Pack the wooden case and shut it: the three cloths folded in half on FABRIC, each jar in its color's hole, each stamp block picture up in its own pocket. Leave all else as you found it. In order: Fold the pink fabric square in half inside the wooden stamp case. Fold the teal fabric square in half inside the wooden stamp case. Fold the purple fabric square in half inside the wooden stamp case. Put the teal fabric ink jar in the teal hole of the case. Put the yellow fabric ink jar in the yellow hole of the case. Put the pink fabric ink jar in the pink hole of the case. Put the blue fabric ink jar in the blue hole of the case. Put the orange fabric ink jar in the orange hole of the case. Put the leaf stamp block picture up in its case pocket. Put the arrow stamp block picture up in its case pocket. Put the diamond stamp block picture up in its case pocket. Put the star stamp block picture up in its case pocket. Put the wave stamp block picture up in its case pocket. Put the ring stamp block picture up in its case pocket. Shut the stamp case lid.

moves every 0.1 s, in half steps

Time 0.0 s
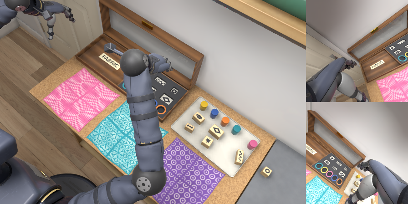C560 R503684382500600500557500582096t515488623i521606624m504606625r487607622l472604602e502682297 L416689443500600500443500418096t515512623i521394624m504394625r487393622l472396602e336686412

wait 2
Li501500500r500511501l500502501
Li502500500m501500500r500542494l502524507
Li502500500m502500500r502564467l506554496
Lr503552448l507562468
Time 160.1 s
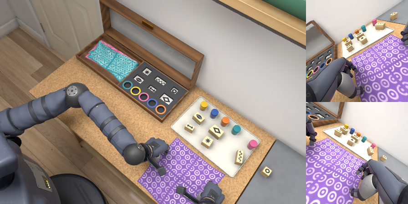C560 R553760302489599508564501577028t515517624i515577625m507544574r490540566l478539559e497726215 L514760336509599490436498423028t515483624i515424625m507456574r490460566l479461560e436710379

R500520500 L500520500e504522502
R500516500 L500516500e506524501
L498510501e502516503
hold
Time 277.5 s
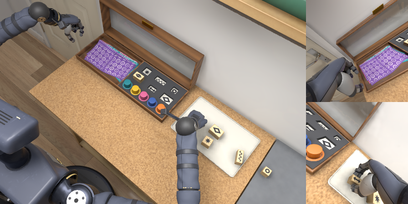C560 R546759372500600500557500582021t515528625i524564626m506565625r490540566l479539559e529722272 L419726467507600494436500423019t515477624i515430626m506457574r490459566l479461560e329708429

Rt500505500i500494500m500495500
Rt500500499i499499500m500495500
Rt501507498i499496499m500498499
Rt501515496i499494498m500496498r500500497l500501498
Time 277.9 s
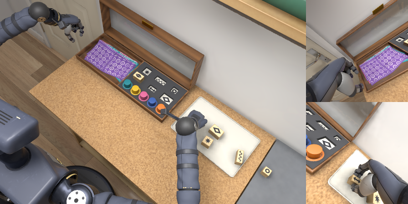C560 R546759372500600500557500582019t515528625i524562626m506562626r490540566l479539559e529722272 L419726467507600494436500423019t515477624i515430626m506457574r490459566l479461560e329708429

Rt502521494i499491497m499494497l501500497
Rt502519494m499493497r500500497l501501497
Ri498490496m499491496r500500497l501501497
Ri498490497r500500497
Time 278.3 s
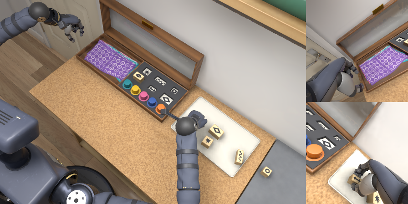C560 R546759372500600500557500582017t515531624i524562625m506563625r490540562l479540556e529722272 L419726467507600494436500423019t515477624i515430626m506457574r490459566l479461560e329708429

Rr500500497l500500498
Rm500492497r500500497l500500498
hold
Rr500501498l500501498
R500494500
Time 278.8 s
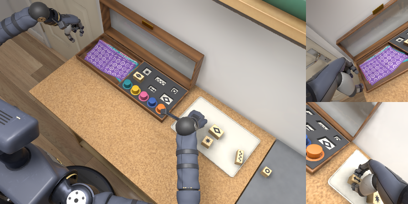C560 R546759372500600500557500582017t515531624i524562626m506563625r490540558l479540553e529722272 L419726467507600494436500423019t515477624i515430626m506457574r490459566l479461560e329708429

R500484500
R500468500t501518495r499501498l500501499
R500454500
R497444502
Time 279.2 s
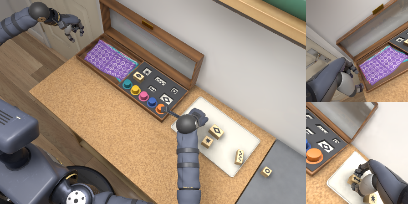C560 R546753372500600500557500582017t514530625i524562626m506563625r490542556l478542552e529720272 L419726467507600494436500423019t515477624i515430626m506457574r490459566l479461560e329708429

R493438508t502518494r500502499l500500499
R481446522e502472529
R464464542498502501500
R452482559498504501500
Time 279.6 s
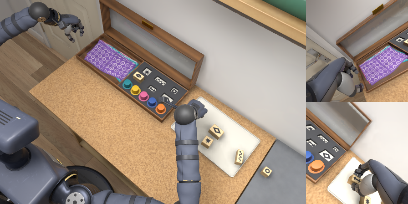C560 R542742377500600500558500582017t514531624i524562626m506563625r490543556l478542551e529715279 L419726467507600495436500423019t515477624i515430626m506457574r490459566l479461560e329708429

R444494568500504500500
R442498569500504500500
R442500569500504500500
R444500568
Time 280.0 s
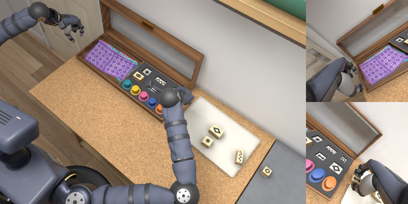C560 R530741391499600500560501580017t514531624i524562626m506563625r490543556l478542551e529712294 L419726467507600495436500423019t515477624i515430626m506457574r490459566l479461560e329708429

R444500568502504499500
R444500568502504499500e483476573
R441500568500504500500e479476574
R441498568500504500500
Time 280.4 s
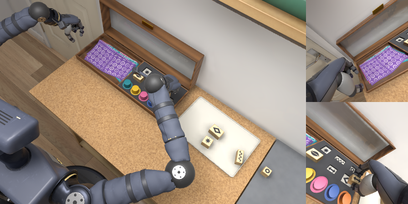C560 R518742406500600500562500578017t514531624i524562626m506563625r490543556l478542551e526707310 L420726467507600495436500423019t515477624i515430626m506457574r490459566l479461560e329708429

R444500568500504500500
R450504560
R459514549502502499500
R471524532
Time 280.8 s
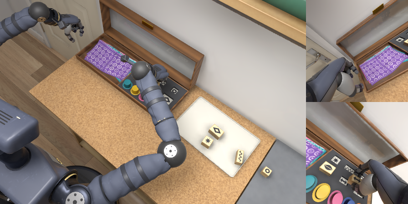C560 R508742417500600499564501577017t514531624i524562626m506563625r490543556l478542551e520706324 L419726467507600494436500423019t515477624i515430626m506457574r490459566l479461560e329708429

R487530515
R498530504
R500526497
R500518497
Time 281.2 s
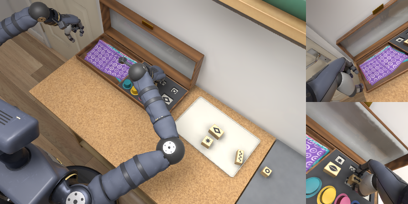C560 R505749420500600500564500577017t514531624i524562626m506563625r490543556l478542551e520708326 L420726467507600494436500423019t515477624i515430626m506457574r490459566l479461560e329708429

hold
hold
hold
hold
R500500500
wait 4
R500500500501502502500
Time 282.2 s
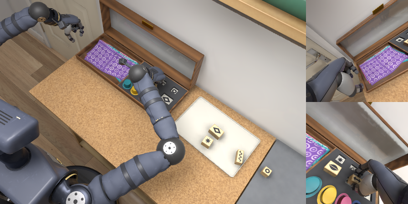C560 R505750420500600500564500577017t514531624i524562626m506563625r490543556l478542551e520709326 L419726467507600494436500423019t515477624i515430626m506457574r490459566l479461560e329708429

R500500500503502500500
hold
hold
R500502500502500499500
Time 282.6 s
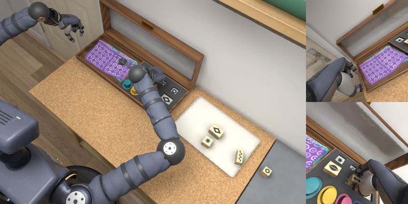C560 R505750420500600501565499576017t514531624i524562626m506563625r490543556l478542551e520709326 L419726467507600494436500423019t515477624i515430626m506457574r490459566l479461560e329708429

hold
R502502499503500500500
hold
R499500498
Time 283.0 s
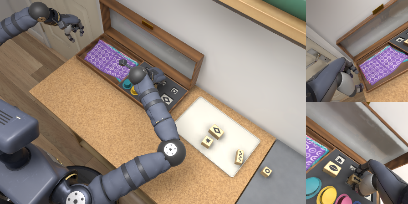C560 R506751420500600503565498576017t514531624i524562626m506563625r490543556l478542551e521710325 L419726467507600494436500423019t515477624i515430626m506457574r490459566l479461560e329708429

R497500500502500499500
hold
R500500500502502499500
R500500500503502500500
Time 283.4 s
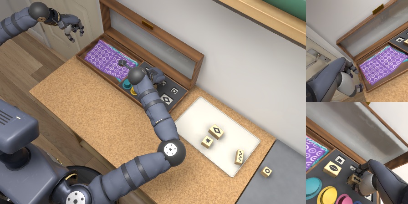C560 R505751421501600504566496575017t514531624i524562626m506563625r490543556l478542551e521710325 L419726467507600494436500423019t515477624i515430626m506457574r490459566l479461560e329708429

R500502500503500500500
hold
R500506500
R500508500
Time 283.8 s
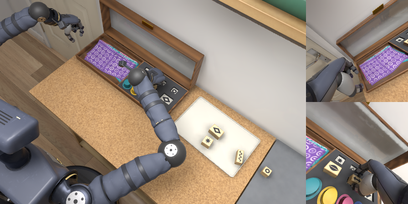C560 R505752421501600505565496576017t514531624i524562626m506563625r490543556l478542551e521710325 L419726467507600494436500423019t515477624i515430626m506457574r490459566l479461560e329708429

R500510500
R500508500
R499508498
R499508498
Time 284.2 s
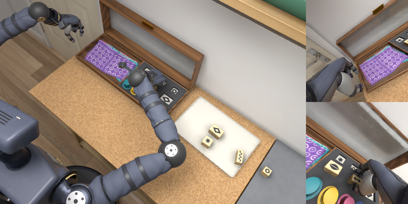C560 R505753421501600505565495576017t514531624i524562626m506563625r490543556l478542551e521711325 L419726467507600494436500423019t515477624i515430626m506457574r490459566l479461560e329708429

R500510500
R500510500500500500500
hold
hold
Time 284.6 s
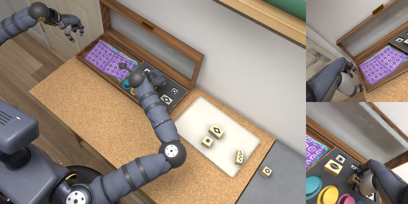C560 R506754420501600506566495575017t514531624i524562626m506563625r490543556l478542551e522711324 L419726467507600494436500423019t515477624i515430626m506457574r490459566l479461560e329708429

hold
R498506501499500498500t504517495
hold
R498506501496500498500
R498506501495500496500
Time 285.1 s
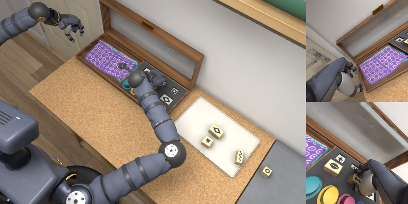C560 R506754420502600505566495575017t515531624i524562626m506563625r490543556l478542551e521711325 L419726467507600495436500423019t515477624i515430626m506457574r490459566l479461560e329708429

hold
R497506502496500498500
R498508501
R498508501
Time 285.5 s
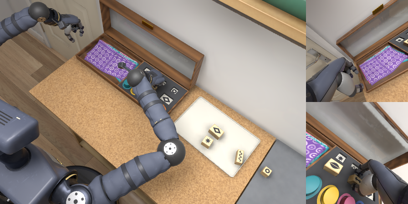C560 R506754420504600503566496575017t515531624i524562626m506563625r490543556l478542551e521711326 L419726467507600495436500423019t515477624i515430626m506457574r490459566l479461560e329708429

R498510501
hold
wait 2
R498504501497498500500
R497498502496498498500
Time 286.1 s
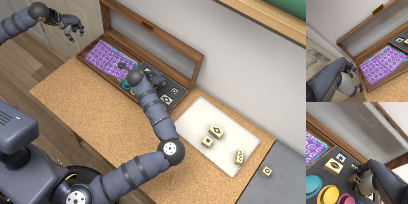C560 R506754420504600502565496576017t515531624i524562626m506563625r490543556l478542551e521711326 L419726467507600494436500423019t515477624i515430626m506457574r490459566l479461560e329708429

R497496502495500496500
R497496502495500494500
R497496502494498492500
R498494501492498493500
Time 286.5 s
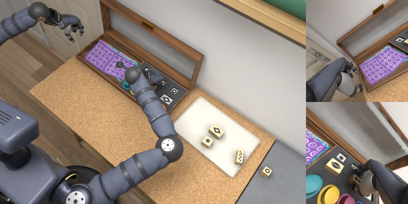C560 R505754421509600498564496576017t515530624i524562626m506563625r490543556l478542551e519709328 L419726467507600494436500423019t515477624i515430626m506457574r490459566l479461560e329708429

R498496501494498495500
R498496501495498494500
R498496501495500494500
R498496501496500495500t501517495
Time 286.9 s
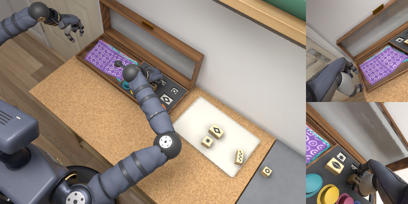C560 R505753421512599494564497577017t516530624i524562626m506563625r490543556l478542551e517708330 L419726467507600494436500423019t515477624i515430626m506457574r490459566l479461560e329708429

R499498498498500497500
R499500498
hold
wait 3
R502500499
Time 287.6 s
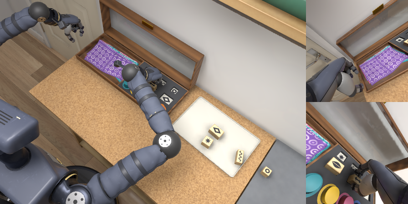C560 R505753421514599493564496577017t515530624i524562626m506563625r490543556l478542551e517707331 L419726467507600494436500423019t515477624i515430626m506457574r490459566l479461560e329708429

R504500499500498500500
R503502500
R502506499
R499506498
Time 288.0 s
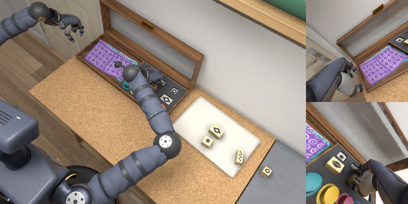C560 R505754421514599493563497578017t515530624i524562626m506563625r490543556l478542551e517708331 L419726467507600494436500423019t515477624i515430626m506457574r490459566l479461560e329708429

R500506500
R500506500
R500506500
R502506499
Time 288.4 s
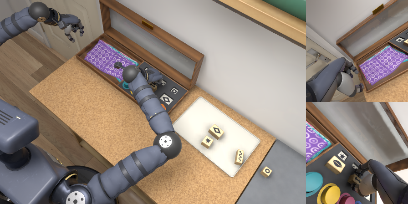C560 R505755421514599493563497578017t515530624i524562626m506563625r490543556l478542551e517708331 L419726467507600494436500423019t515477624i515430626m506457574r490459566l479461560e329708429

R502504499
hold
R500502500t500517495
hold
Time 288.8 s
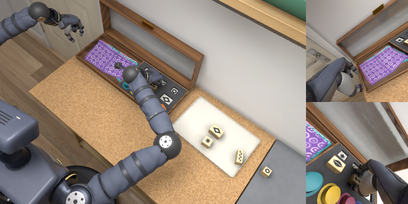C560 R505755421514599493563496578017t515530624i524562626m506563625r490543556l478542551e518709331 L419726467507600494436500423019t515477624i515430626m506457574r490459566l479461560e329708429

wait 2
Rt500509498i500495499m500496499
Rt501500500i500501500m500499500
Rt500499500i500502500m500502500
Rt500498500i499503500m500503500
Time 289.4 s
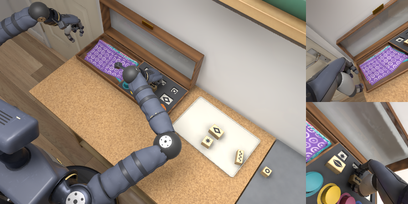C560 R505755421514599493563496578020t515528625i524564626m506564625r490543556l478542551e517709331 L419726467507600494436500423019t515477624i515430626m506457574r490459566l479461560e329708429

Rt500497500i500504500m500504500
Rt500494500i500507500m500506500r500499502l500499501
Rt500495500r500496504l501498505
Rt500497500r500499505l500499504
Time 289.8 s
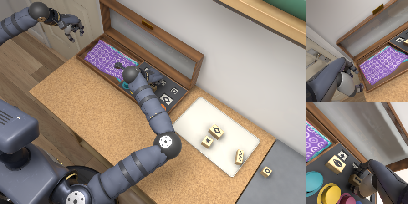C560 R505755421514599493563497578031t515524625i524570626m506570625r490542557l478541552e517709331 L419726467507600494436500423019t515477624i515430626m506457574r490459566l479461560e329708429

Rr500499503l501498504
Rr500501505l501499504
Rl501499504
hold
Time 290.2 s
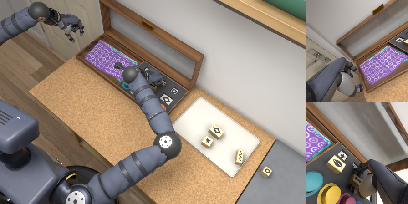C560 R505755421514599493563497578033t514523625i524571626m506570625r490541563l479539558e518709331 L419726467507600494436500423019t515477624i515430626m506457574r490459566l479461560e329708429

Rr500500502
Rl500500501
Ri500499500r500499501
R500494500501500502500t501493500i500507500m500507500r500499501
R502486499502500506500
R502472499504500509500m500506500
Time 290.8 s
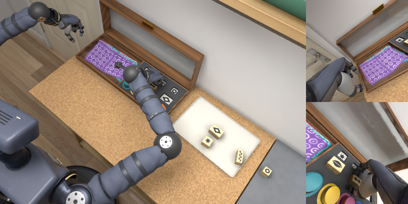C560 R505754421512599494563497578042t515518625i524576626m506576625r490540566l479539560e518708330 L419726467507600494436500423019t515477624i515430626m506457574r490459566l479461560e329708429

R503460498507500512500
R511454492507502515500
R525456481507502515500
R546468465506502511500
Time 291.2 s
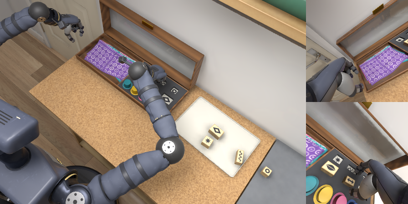C560 R507746420503600498564500577047t515516625i524578626m506578625r490540566l479539560e520707325 L419726467507600494436500423019t515477624i515430626m506457574r490459566l479461560e329708429

R566486447504502505500
R577498439501504502500
R580502437
R580504437500504500500
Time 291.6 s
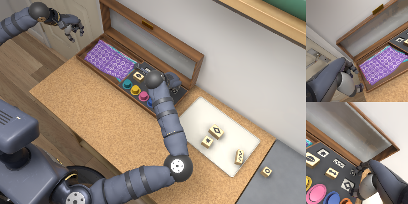C560 R523744407500600500566500575047t515516625i524578626m506578625r490540566l479539560e526709310 L420726467507600494436500423019t515477624i515430626m506457574r490459566l479461560e329708429

R580504437
R580502437498504501500
R578502438498504501500
R580502439500504500500
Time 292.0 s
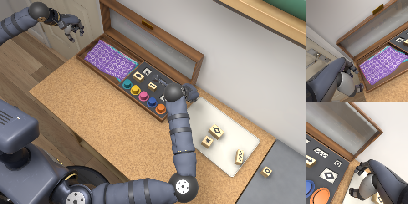C560 R540744394499600500568501574047t515516625i524578626m506578625r490540566l479539560e529713296 L419726467507600494436500423019t515477624i515430626m506457574r490459566l479461560e329708429

R581502438500504500500e504508442
R580502437499504498500
R580502437499504498500
R578502438500504500500
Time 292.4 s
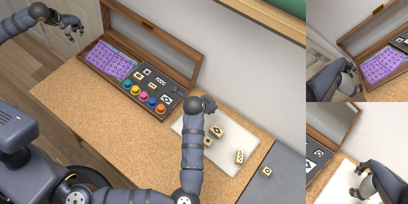C560 R555745382500600500569500572047t515516625i524578626m506578625r490540566l479539560e530715285 L419726467507600494436500423019t515477624i515430626m506457574r490459566l479461560e329708429

R578502441500504500500
R570510447
R554522456500502500500
R534532472
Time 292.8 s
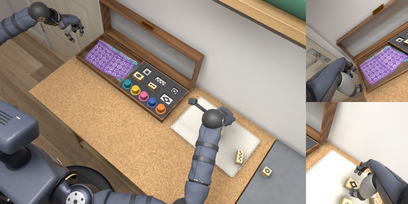C560 R571746370499600500571501570047t515516625i524578626m506578625r490540566l479539560e530718278 L419726467507600494436500423019t515477624i515430626m506457574r490459566l479461560e329708429

R517536487
R505536496
R500536500
R500532500
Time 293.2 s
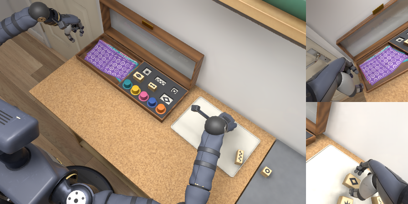C560 R574755368499600500571501570047t515516625i524578626m506578625r490540566l479539560e530720276 L419726467507600494436500423019t515477624i515430626m506457574r490459566l479461560e329708429

R500528500
R499518498
R497508500
hold
